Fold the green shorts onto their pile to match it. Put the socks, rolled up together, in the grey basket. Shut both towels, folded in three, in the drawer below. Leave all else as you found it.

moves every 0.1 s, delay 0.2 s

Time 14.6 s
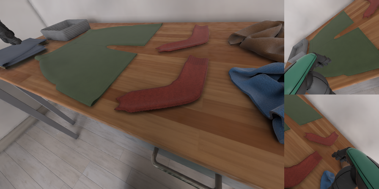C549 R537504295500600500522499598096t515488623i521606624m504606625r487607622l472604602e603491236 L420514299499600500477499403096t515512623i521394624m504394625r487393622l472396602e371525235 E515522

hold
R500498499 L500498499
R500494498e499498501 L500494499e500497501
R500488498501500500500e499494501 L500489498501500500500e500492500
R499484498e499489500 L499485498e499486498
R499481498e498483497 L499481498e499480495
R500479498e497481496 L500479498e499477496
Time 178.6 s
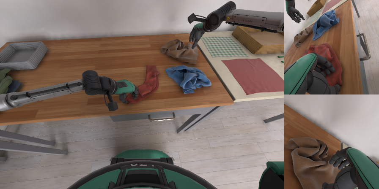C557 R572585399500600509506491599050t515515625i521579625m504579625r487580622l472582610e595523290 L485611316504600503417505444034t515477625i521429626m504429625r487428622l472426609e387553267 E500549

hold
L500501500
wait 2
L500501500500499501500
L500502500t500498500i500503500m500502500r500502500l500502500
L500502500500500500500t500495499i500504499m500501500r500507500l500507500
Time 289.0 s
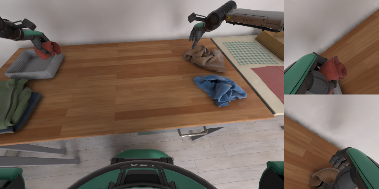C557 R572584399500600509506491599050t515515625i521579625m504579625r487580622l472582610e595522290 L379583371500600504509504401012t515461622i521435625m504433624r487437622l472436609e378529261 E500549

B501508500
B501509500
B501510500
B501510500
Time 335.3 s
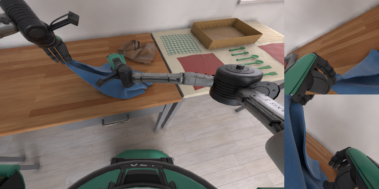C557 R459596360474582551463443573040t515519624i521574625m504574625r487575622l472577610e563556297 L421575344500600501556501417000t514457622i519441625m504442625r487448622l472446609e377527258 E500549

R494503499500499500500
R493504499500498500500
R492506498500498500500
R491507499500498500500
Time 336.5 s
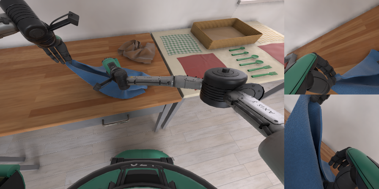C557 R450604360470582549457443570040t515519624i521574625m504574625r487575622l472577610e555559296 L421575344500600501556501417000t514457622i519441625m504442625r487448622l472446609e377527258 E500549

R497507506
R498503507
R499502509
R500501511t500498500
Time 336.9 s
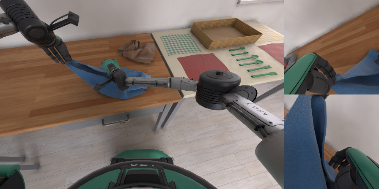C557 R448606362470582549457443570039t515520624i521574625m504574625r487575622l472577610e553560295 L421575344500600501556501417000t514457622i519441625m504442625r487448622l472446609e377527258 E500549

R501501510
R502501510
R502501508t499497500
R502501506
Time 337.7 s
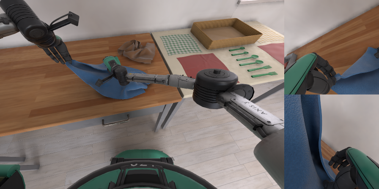C557 R449606368470582549457443570039t516520624i521574625m504574625r487575622l472577610e550559296 L421575344500600501556501417000t514457622i519441625m504442625r487448622l472446609e377527258 E500549

Rt498496500
hold
Rt498495500
hold
R500500500
R499499501501499500500
R499498501
R498497501
R498498502
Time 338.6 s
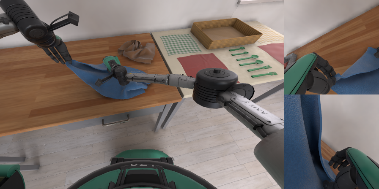C557 R448606368470582549457443569041t515519624i521574625m504574625r487575622l472577610e550559296 L421575344500600501556501417000t514457622i519441625m504442625r487448622l472446609e377527258 E500549

R497498503
R497499505
R497500505t500501500
R497500505
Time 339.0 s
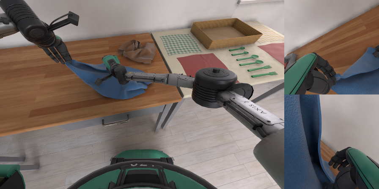C557 R447605369469582549456442569044t514516624i521574625m504574625r487575622l472577610e549558296 L421575344500600501556501417000t514457622i519441625m504442625r487448622l472446609e377527258 E500549

R498500505t500502500
R498500504
R499500503t501502500
hold
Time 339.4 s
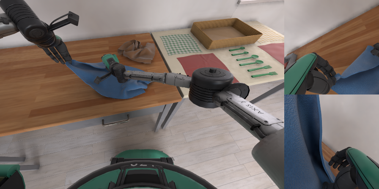C557 R446605371469582549456442569043t514517624i521574625m504574625r487575622l472577610e547558296 L421575344500600501556501417000t514457622i519441625m504442625r487448622l472446609e377527258 E500549

Rt501502500
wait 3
Rt500502500i500498500m500499500r500497500
Rt500504500r500494500l500494500
R501499501499500500500t501515497i500493499m500496499l500493500
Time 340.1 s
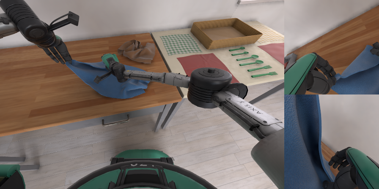C557 R446605372469582549456442569040t515519625i521574625m504574625r487575622l472577610e546558296 L421575344500600501556501417000t514457622i519441625m504442625r487448622l472446609e377527258 E500549

Rt500504500i500496500m500496500r500496500l500498500
Rt500503500i500496500m500496500r500496500l500496500
R500500499499500499500t499499501i500497500m500496500r500494500l500495500
R500499500t500502500i500496500m500496500
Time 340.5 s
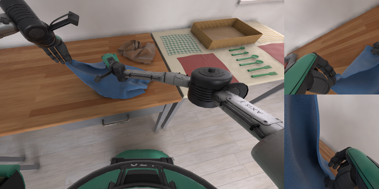C557 R446605372469582548456443570027t516528624i521569625m504571625r487569622l472572610e546558296 L421575344500600501556501417000t514457622i519441625m504442625r487448622l472446609e377527258 E500549

Rt500503500i500496500m500496500r500494499l501494500
Rt500504500i500496500m500496500l501495500
R500499499499500500500i500496500m500496500r500495500l500494500
Rt500503500i500496500m500496500
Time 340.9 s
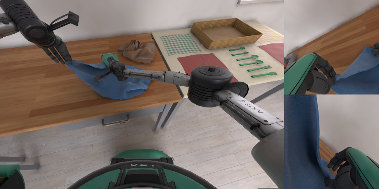C557 R446605372470583548456444570021t515529624i521564625m504566625r487562622l472565610e546557296 L421575344500600501556501417000t514457622i519441625m504442625r487448622l472446609e377527258 E500549

R501499500t500504500i500496500m500496500r500495500l500494500
R501499501499500499500i500495500m500496500r500494500l500494500
Rt500504500i500495500m500496500r500494500l500494499
Rt500504500i500495500m500496500r500495500l500494499
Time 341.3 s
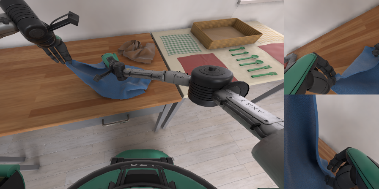C557 R446605372470583547456445571012t515533624i521559625m504561625r487557622l472559610e546556296 L421575344500600501556501417000t514457622i519441625m504442625r487448622l472446609e377527258 E500549

Rt500504500i500495500m500496500r500494500l500494500
Rt499504500i500495500m500496500r500495500
Rt499504500i500494499m500496500l501497500
Rt500506500i500494499m500495500
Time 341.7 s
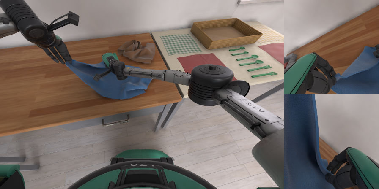C557 R446605372471584546455446571004t516537624i521554626m504557625r487551622l472552609e546556297 L421575344500600501556501417000t514457622i519441625m504442625r487448622l472446609e377527258 E500549

Rt500507499i500493498m500495500
Rt500503499m500495500
Ri499496499m500494499
Rt501519494i498490496m500496497
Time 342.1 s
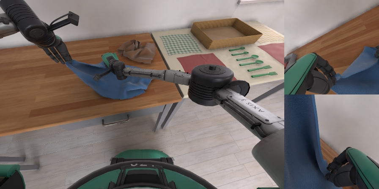C557 R446605372471584546455446571001t515537626i522553626m504553626r487547622l473549609e546556297 L421575344500600501556501417000t514457622i519441625m504442625r487448622l472446609e377527258 E500549

Rt503532487i497484493m500494495
Rt504540480i497479490m501492494
Rt504537481
hold
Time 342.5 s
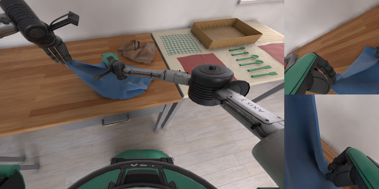C557 R446605372471584546455446571000t516539625i522552626m504551625r487547622l473549609e546556297 L421575344500600501556501417000t514457622i519441625m504442625r487448622l472446609e377527258 E500549

R501497500499500499500
R502494500498500499500
R504491500496500498500
R505489500495500497500
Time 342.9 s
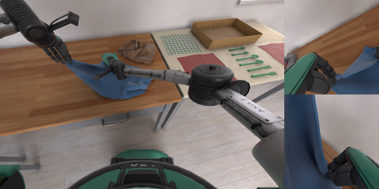C557 R446604372471584545455446571000t517541625i523552626m504550625r487547622l473549609e546556297 L421575344500600501556501417000t514457622i519441625m504442625r487448622l472446609e377527258 E500549

R506485500494499496500e505476508
R507484500493499495500
R507483501493499495500
R507484501493499496500
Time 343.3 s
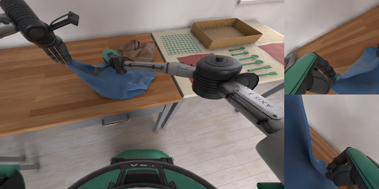C557 R448600372475588540453453574000t517541625i523552626m505550625r487547622l473549609e548549299 L421575344500600501556501417000t514457622i519441625m504442625r487448622l472446609e377527258 E500549

R507485500493499496500
R506487500494499496500
R504490500496499497500
R502493500497500499500
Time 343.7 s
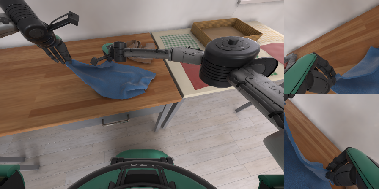C557 R452593372481594529448465578000t517541625i523552626m505550624r487547622l473549609e549538302 L421575344500600501556501417000t514457622i519441625m504442625r487448622l472446609e377527258 E500549

R501496500
hold
hold
hold
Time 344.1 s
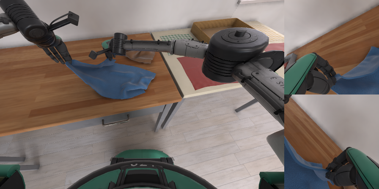C557 R453591372482595526447469579000t517541625i523552626m505550624r487547622l473549609e549537302 L421575344500600501556501417000t514457622i519441625m504442625r487448622l472446609e377527258 E500549

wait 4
R503496499 L502497500500501500500
R506492498 L503495501501503501500
R510486497500501499500e511488501 L505492501502505501500
R513482495e515485501 L506490501502507501500
R515478494500502500500e518485501 L508487502502508501500
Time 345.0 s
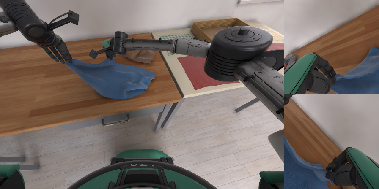C557 R454589371482595526447469579000t517541625i523552626m505550624r487547622l473549609e552534302 L421573344499600502554502416000t514457622i519441625m504442625r487448622l472446609e377526258 E500549

R517476494 L510486503503509501500
R518474495500501500500 L511484503503510501500
R518474495499502500500 L511483503503510501500
R518475494 L511483503503510501500
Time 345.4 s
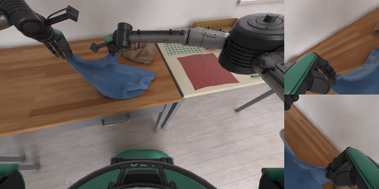C557 R460581369483595527449469580000t517541625i523552626m505550624r487547622l473549609e559530302 L424569345498600505544505411000t514457622i519441625m504442625r487448622l472446609e377526258 E500549

R518474494500501499500 L511484502503510501500
R517474494500501499500e517484496 L511483502503510501500e501493499
R517474495499502500500e516483495 L512482503503510501500
R518474495500502500500 L512481503503509501500
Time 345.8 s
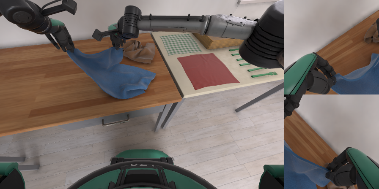C557 R469568367484595527451469581000t517541625i523552626m505550624r487547622l473549609e569522301 L430561347498599510529510405000t515457622i519441625m504443625r487448622l472446609e377524257 E500549

R518475495500502500500 L512481502503509501500
R518474495501502500500 L512481502504508500500
R517474495501501501500 L513480502505507499500
R517474495502501501500 L513479502505507500500
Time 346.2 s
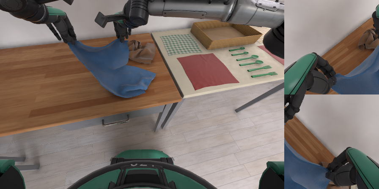C557 R476559365485595527453469582000t517541625i523552626m505550624r487547622l473549609e574518299 L434554348497599514517514402000t515457622i519441625m504443625r487448622l472446609e378522258 E500549

R518474495502502501500e515488492 L513479502504507500500
R518474495502502501500e515487491 L514479502504507499500
R518475495501502501500e515490491 L514479502505507499500
R517474495501502501500e516491490 L514478503505507499500
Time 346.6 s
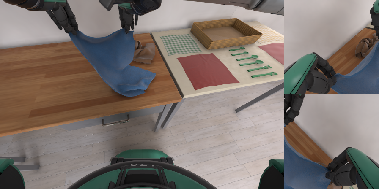C557 R484546363484594531455465582000t517541625i523552626m505550624r487547622l473549609e584513295 L440544349500598521505521402000t515457622i519441625m504443625r487448622l472446609e379520260 E500549

R517474495502502501500e514492491 L514478503505507499500
R518473495502502501500e514491489 L514477502505507500500i501520492
R518475495502501500500 L515477502504507500500t504474487
R517473495502501501500 L515476503504507499500
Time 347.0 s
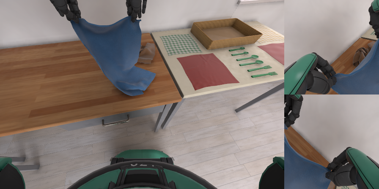C557 R492536361484593534458462583000t517541625i523552626m505550624r487547622l473549609e590509291 L447535351504596528495528404000t515457622i519441626m504443625r487448622l472446609e380518261 E500549

R517474495502502501500 L516476503505508499500
R518474496502502501500 L516476503505507499500t501474486l501501500
R517473496502502501500 L516475502505507500500m501508496r500501500e505490505
R518474496501502501500 L516474503505507500500
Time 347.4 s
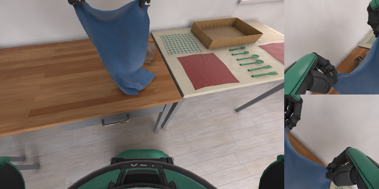C557 R499524359483591537461459582000t517541625i523552626m505550624r487547622l473549609e595506286 L453525352508594534485535407000t519456622i524441626m504444625r487448622l472446609e382516264 E500549

R518474495502502501500 L517473503505507499500
R518475496502502501500 L517474503504507499500
R517474496502501501500e507492490 L517474503504507499500
R515476497501501501500 L515476503504507500500
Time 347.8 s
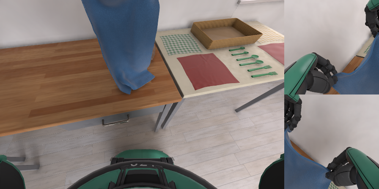C557 R507513357483590541464456582000t517541625i523552626m505550624r487547622l473549609e600504282 L461514354512591539476541412000t519456622i524441626m504444625r487449622l473447609e385512268 E500549

R513479497501502501500 L513479502504506500500
R510485498 L510484501503504499500
R507489499501501500500 L507488501502503499500
R504494499 L504493500
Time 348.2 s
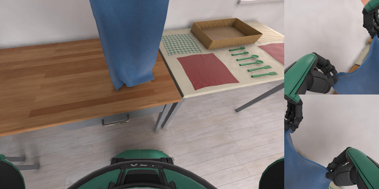C557 R513504356482589543466454582000t517541625i523552626m505550624r487547622l473549609e602502279 L467505356516589542468545417000t519456622i524440626m504444625r487449622l473447609e388509271 E500549

L501498500501500500500
hold
hold
hold
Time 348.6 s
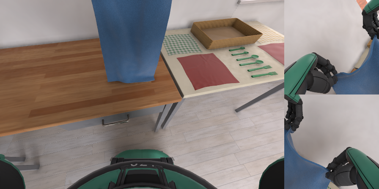C557 R514502356483589543467453582000t517541625i523552626m505550624r487547622l473549609e602502278 L469502356517588543467547418000t519456622i524440626m504444625r487449622l473447609e389509272 E500549

hold
R500499500
hold
hold
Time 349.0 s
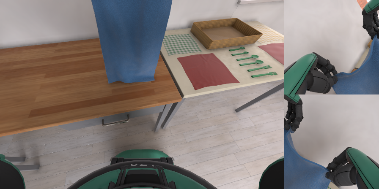C557 R514502356483589543466454582000t517541625i523552626m505550624r487547622l473549609e602502278 L468502356517588544467547418000t519456622i524440626m504444625r487449622l473447609e388509272 E500549

hold
hold
hold
hold
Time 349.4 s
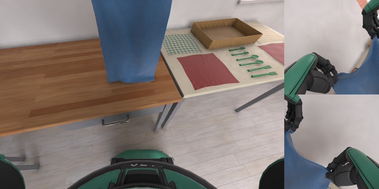C557 R514502356483589543466454582000t517541625i523552626m505550624r487547622l473549609e602502278 L468502356517588544467547418000t519456622i524440626m504444625r487449622l473447609e388509272 E500549

hold
R500498502501500500500 L500497501
R501495504 L499494504501500500500
R502491507502501501500 L499490507
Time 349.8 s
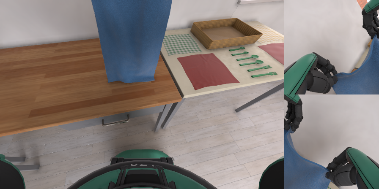C557 R514502356483589543466454582000t517541625i523552626m505550624r487547622l473549609e602502278 L468502356517588544467547418000t519456622i524440626m504444625r487449622l473447609e388509272 E500549

R502488509 L499488509502499499500
R502486511502501501500 L499486511502498499500
R502485512503501501500 L498485513503498499500
R502486512503501502500 L498485512503499499500i496521491
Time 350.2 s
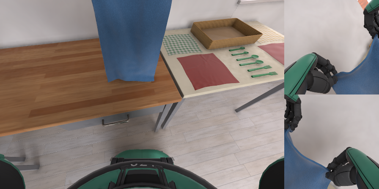C557 R515499359483588545468452581000t517541625i523552626m505550624r487547622l473549609e601501279 L468499359518587545468548419000t519456622i524440626m504444625r487449622l473447609e390508273 E500549

R502488511503501502500 L498487511502499499500
R502490508502501501500 L499489508502499499500
R501493505502501500500 L499492505
R501496502e499495498 L499496502
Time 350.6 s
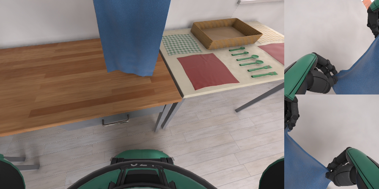C557 R516492365481585549470448580000t517541625i523552626m505550624r487547622l473549609e599500281 L467492365518586548471552420000t519456622i525441626m504444624r487449622l473447609e393506276 E500549

Re501498498
hold
hold
hold
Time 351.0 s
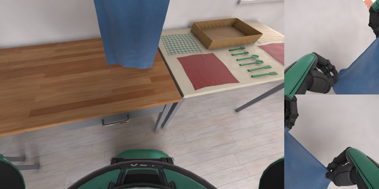C557 R516491366482585550470447579000t517541625i523552626m505550624r487547622l473549609e598499281 L467491366518585549471553420000t519456622i525441626m504444624r487449622l473447609e394506276 E500549

B500502500
B500507502
B500514504
R496499500 B501522506
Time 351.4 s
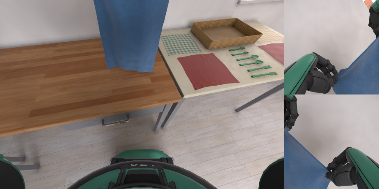C557 R516491366482585550470447579000t517541625i523552626m505550624r487547622l473549609e598500281 L467491366518585549471553420000t519456622i525441626m504444624r487449622l473447609e393506276 E500549

B501530508
B501538510
B500544512
B500549513
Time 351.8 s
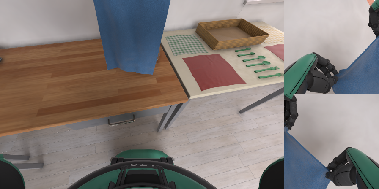C557 R516491366481585550470447579000t517541625i523552626m505550624r487547622l473549609e595500281 L467491366518585549471553420000t519456622i525441626m504444624r487449622l473447609e391506276 E500549

B501553515
B501558516
B501561516
B500563517
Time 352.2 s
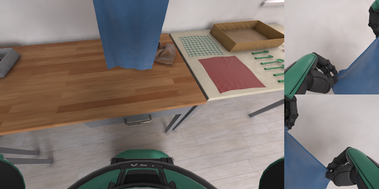C557 R516491366482585550470447579000t517541625i523552626m505550624r487547622l473549609e594500281 L467491366518585550471553420000t519456622i525441626m504444624r487449622l473447609e390506276 E500549

B500564518
B501564517
B501563517
B500561517
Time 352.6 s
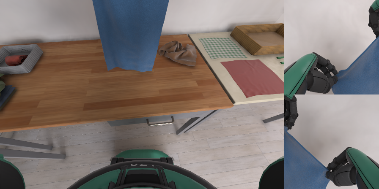C557 R516491366482585550470447579000t517541625i523552626m505550624r487547622l473549609e598499280 L467491366518585549471553420000t519456622i525441626m504444625r487449622l473447609e394506276 E500549

B501558516
B501554514
B501549513
B500543512
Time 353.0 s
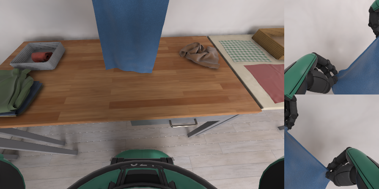C557 R516491366482585550470447579000t516541625i523552626m505550624r487547622l473549609e596499281 L467491366518585549471553420000t519456622i525441626m504444625r487449622l473447609e391506276 E500549

B501537510
B501530508
B501523506
B500515504
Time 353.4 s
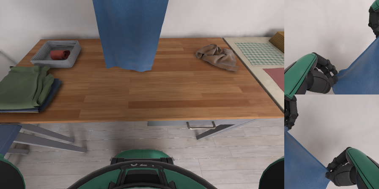C557 R516491366482585550470447579000t516541625i523552626m505550624r487547622l473549609e597499281 L467491366518585549471553420000t519456622i525441626m504444625r487449622l473447609e393506276 E500549

hold
hold
hold
hold
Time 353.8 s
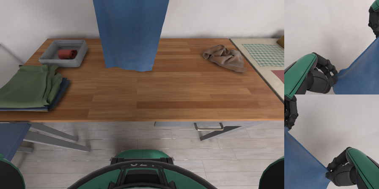C557 R516491366482585550470447579000t516541625i523552626m505550624r487547622l473549609e599499281 L467491366518585549471553420000t519456622i525441626m504444625r487449622l473447609e394506276 E500549

hold
hold
hold
hold
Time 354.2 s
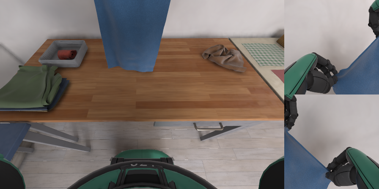C557 R516491366482585550470447579000t516541625i523552626m505550624r487547622l473549609e598499281 L467491366518585549471553420000t519456622i525441626m504444625r487449622l473447609e394506276 E500549

hold
hold
hold
hold
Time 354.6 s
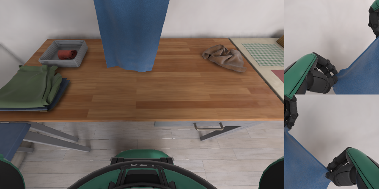C557 R516491366482585550470447579000t516541625i523552626m505550624r487547622l473549609e598499281 L467491366518585549471553420000t519456622i525441626m504444625r487449622l473447609e393506276 E500549

hold
hold
hold
hold
